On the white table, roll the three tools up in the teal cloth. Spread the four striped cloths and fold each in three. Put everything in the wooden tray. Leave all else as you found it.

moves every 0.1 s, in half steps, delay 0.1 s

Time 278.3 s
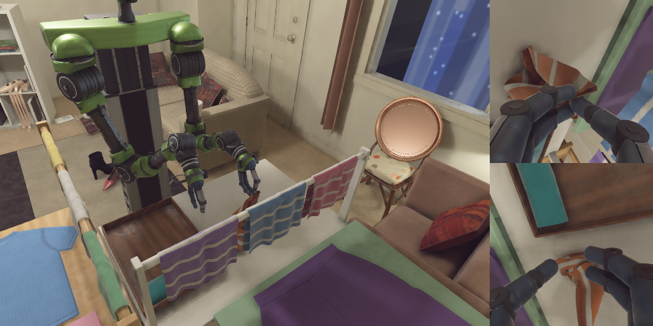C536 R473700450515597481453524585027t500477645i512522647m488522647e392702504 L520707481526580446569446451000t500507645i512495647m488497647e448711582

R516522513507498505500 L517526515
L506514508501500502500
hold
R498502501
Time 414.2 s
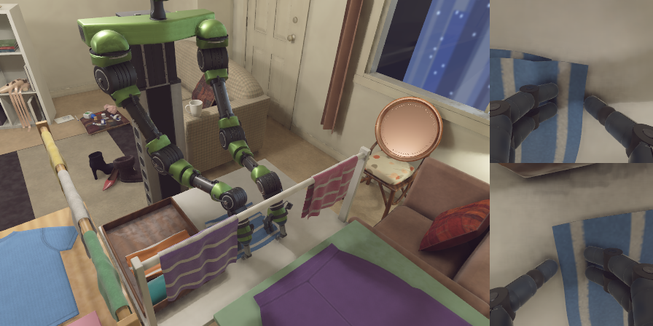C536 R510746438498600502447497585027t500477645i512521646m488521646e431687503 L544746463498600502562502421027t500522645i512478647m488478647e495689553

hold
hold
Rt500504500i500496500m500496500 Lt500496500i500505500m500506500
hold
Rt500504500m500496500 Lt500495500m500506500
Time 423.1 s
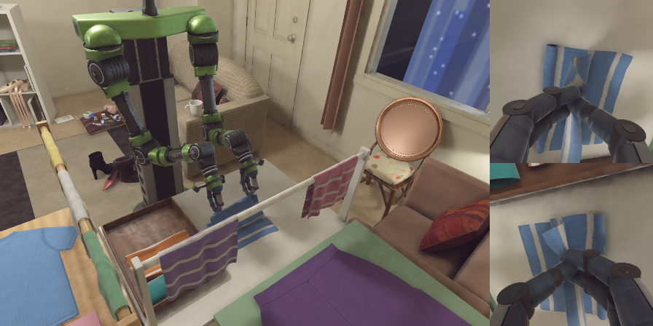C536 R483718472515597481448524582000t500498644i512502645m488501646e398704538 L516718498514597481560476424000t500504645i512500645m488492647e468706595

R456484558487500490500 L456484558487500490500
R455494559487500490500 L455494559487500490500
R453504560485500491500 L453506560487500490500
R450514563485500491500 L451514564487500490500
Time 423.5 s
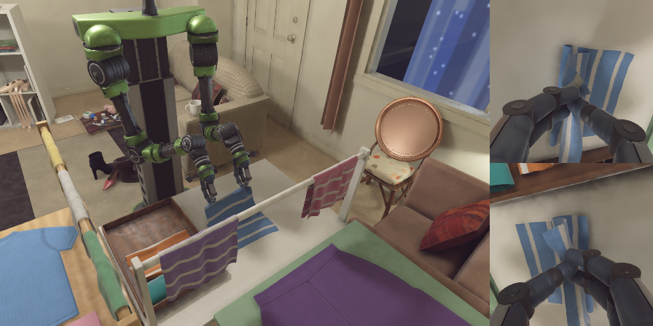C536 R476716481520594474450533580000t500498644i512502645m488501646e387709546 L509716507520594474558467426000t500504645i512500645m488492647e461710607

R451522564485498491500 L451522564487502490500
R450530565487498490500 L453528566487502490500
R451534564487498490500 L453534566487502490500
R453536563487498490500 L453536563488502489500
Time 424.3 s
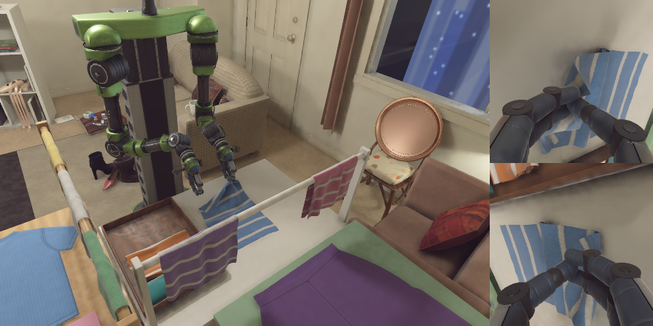C536 R461726500530587460453550573000t500498643i512502645m488501646e356710560 L495726526531586460553450432000t500504645i512500645m488492647e452709642

R459548555484498490500 L458546556486500488500
R461548554486498488500 L458548554484500490500
R461546551486498488500t500509495i500493497m500492496 L461548551484500490500
R465544549486498488500t500504497i500497498m500496498 L465544546484502490500
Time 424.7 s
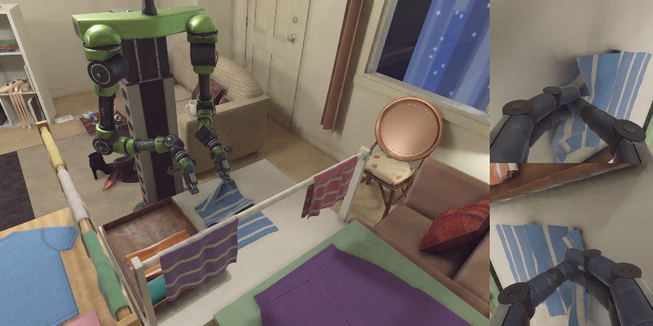C536 R455733509536581453456559568000t500498644i512503646m488502646e342708560 L488733534536581453549441436000t500504645i512500645m488492647e453705658

R468540543487500490500t500500499i500500499m500499500 L467540542487502490500
R471536538489500493500t500499500i500501500m500501500 L470536539488500492500
R473532534491500495500 L472534535492500493500
R475532533493500495500 L475530533493500495500
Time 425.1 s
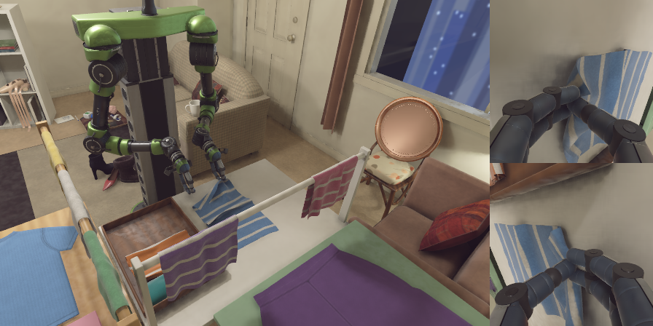C536 R450738515540576448458565563000t500496644i512504646m488504646e335705557 L484738541540576448546435440000t500504645i512500645m488492647e458701666

R476530531493500495500 L478530530495500497500
R478528527495500497500 L478526527495500497500
R485520522495500497500 L483522524495500497500
R487516516 L487516516
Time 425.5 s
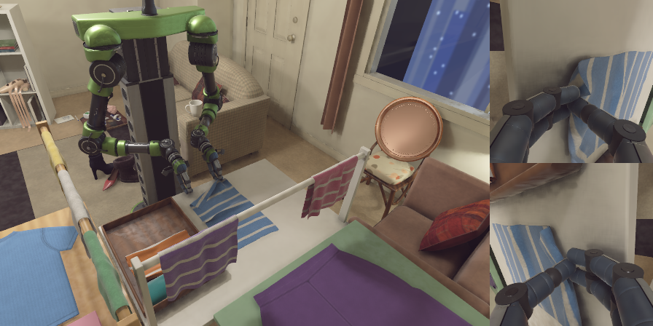C536 R447742520542573446460568561000t500496644i512504646m488504646e332704553 L480742545541573446544432442000t500504645i512500645m488492647e464699669

R493510511 L493510511498500497500
R495506504499500498500 L497506505499500498500
Ri500499500
hold
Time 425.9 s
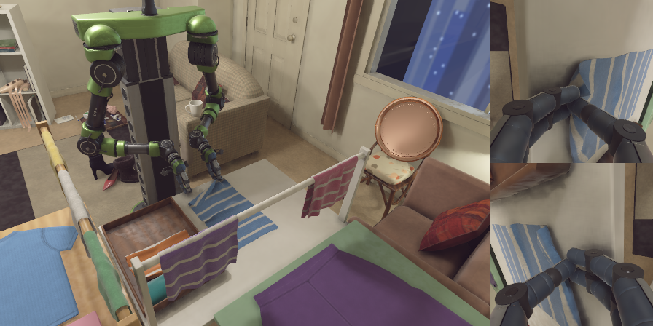C536 R446743521542572445461569560000t500496644i512504646m488504646e331703551 L479743546542572445544431443000t500504645i512500645m488492647e465698670

hold
hold
hold
R500504500 L500504500
hold
hold
hold
hold
Rm500499500
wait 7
R502490496505500503500
R507478489512500508500
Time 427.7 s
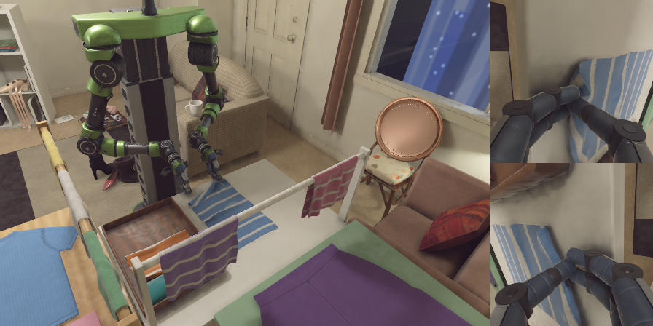C536 R446743521542572445460569561000t500496644i512504646m488504646e331703552 L479743546542572445544431443000t500504645i512500645m488492647e465698670

R517464479521502514500
R525454470528502519500
R534456463530502522500
R539466456531502524500 L500504500
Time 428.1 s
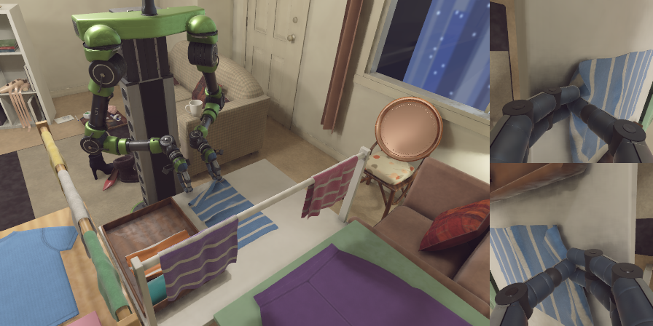C536 R449737517534582455455556570000t500496644i512504646m488504646e336706557 L479743546542572445544431443000t500504645i512500645m488492647e465698670

R547482450531502524500
R555494444532502521500
R561504439532500521500
R566508438530500522500
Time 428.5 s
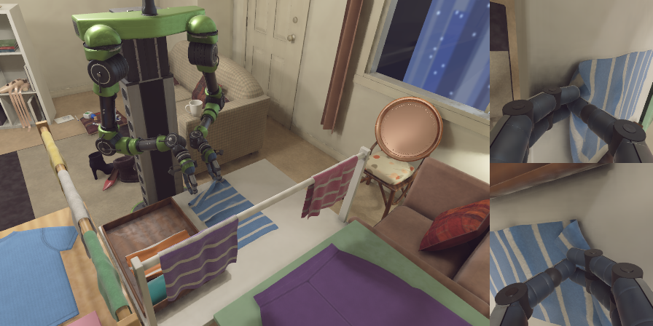C536 R457735509523593470451537578000t500496644i512504646m488504646e354710560 L479744546542572445544431443000t500504645i512500645m488492647e465698670

R561512444528500519500
R552518453524500517500
R540528463518502514500i500499500
R532536472513500510500
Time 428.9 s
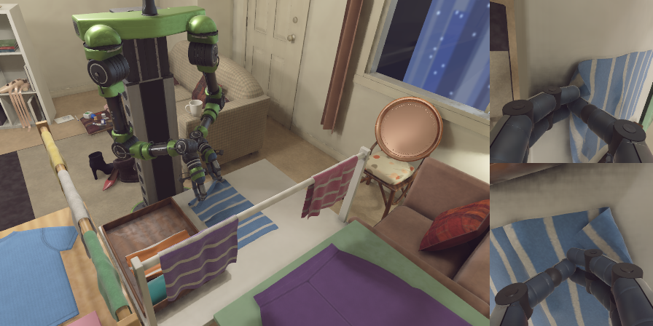C536 R466738501513598484447521583000t500496644i512504646m488504646e372711555 L479744546542572445544431443000t500504645i512500645m488492647e465698670

R524540479509500508500
R517538486507500505500
R508530494505500503500
R495520504
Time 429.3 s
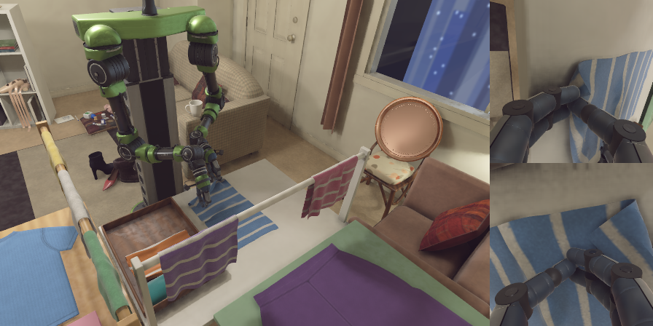C536 R469744498509599488447514583000t500496644i512504646m488504646e377711552 L479744546542572445544431443000t500504645i512500645m488492647e465698670

R483512514i500499499
R472506522
R465504530499500498500
R462502533498500497500
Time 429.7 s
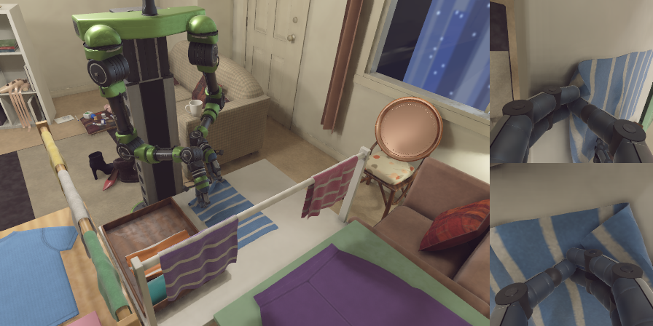C536 R466745501509599489447514584000t500496644i512504646m488504646e374711554 L479744546542572445544431443000t500504645i512500645m488492647e465698670

R458502534496500498500
R456502535495500497500
R452502536t500504498i500496498m500495498
R450502540496500495500t500511494i500491496m500489495
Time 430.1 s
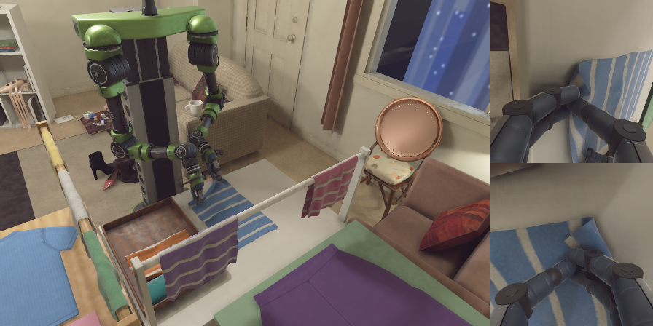C536 R460745506510599487447517583000t500496644i512503646m488503646e365711557 L479744546542572445544431443000t500504645i512500645m488492647e465698670

R448502541496500495500t500518490i500485493m500484492
R448502541495500497500i500486493
R448502541495500497500m500485492
R449502538495500497500
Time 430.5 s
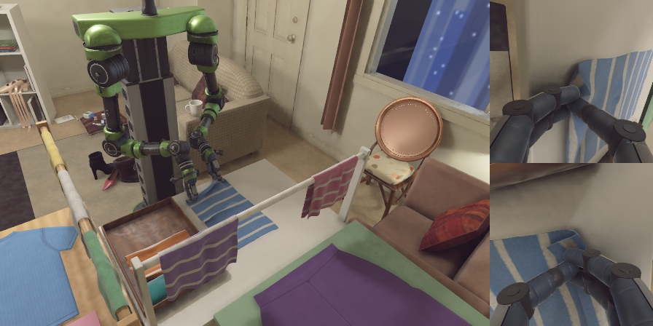C536 R452745512512598484447520583000t500499643i512502645m488501646e357710560 L479744546542572445544431443000t500504645i512500645m488492647e465698670

R447502539495500497500
R447504539495500497500
R451502539495500497500
R458500534495500497500
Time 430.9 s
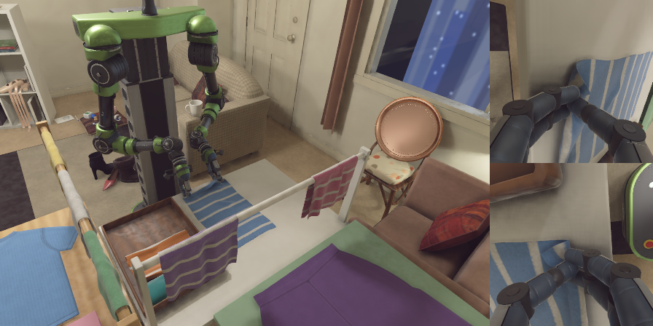C536 R443745519515597481448524582000t500499643i512501645m488501645e342707562 L479744546542572445544431443000t500504645i512500645m488492647e465698670

R470492529
R479480525
R486474518
R493472513
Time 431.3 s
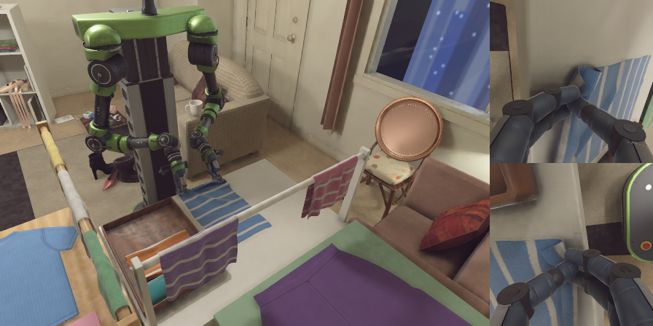C536 R439742523516597479448526582000t500499643i512501645m488501645e337706561 L479744546542572445544431443000t500504645i512500645m488492647e465698670

hold
hold
hold
R500500500
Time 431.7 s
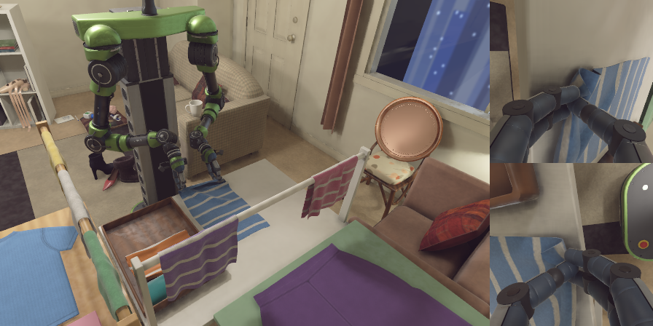C536 R439740524515597480448526582000t500499643i512501645m488501645e337706560 L479744546542572445544431443000t500504645i512500645m488492647e465698670

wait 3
Ri500488494m500486493
Rt500507496i500496497m500494496 Lt500488493i500504497m500510495
Rt500490501i500510500m500510500 Lt500505499i500490501m500497499
Rt500479503i500519501m500521501 Lt500516500i500481502m500488500
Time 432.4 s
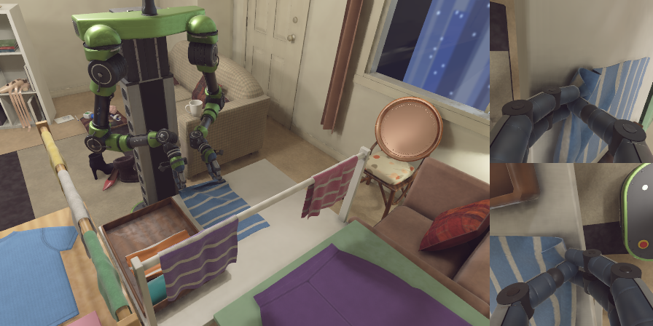C536 R439740524515597480448525582000t500497643i512504645m488503645e337706560 L479744546542572445544431443000t500505644i512497645m488492646e465698670

Rt500479503i500519502 Lt500519501i500482502m500486500
Rm500514501 Lt500514501m500489501
Lt500505500
Lt500501500m500499500
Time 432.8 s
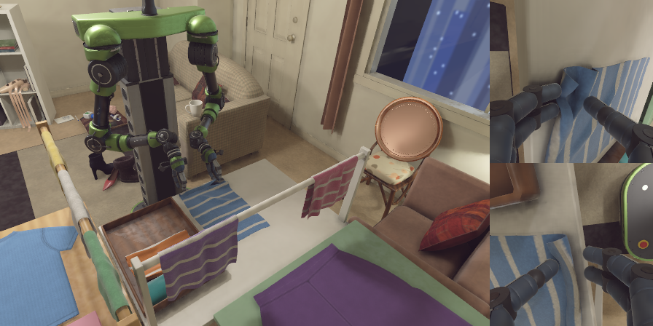C536 R439740524515597480448525582028t500477646i512522647m488522646e337706560 L479744546542572445544431443025t500522645i512480647m488480646e465698670

Lm500499500
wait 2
R497502502 L495502504501500502500
R497502505t500501500 L492502509504498505500t500501500i500499500m500498500
R495500509 L486502518509498508500
R494500512 L481502525512498511500i500499500m500499500
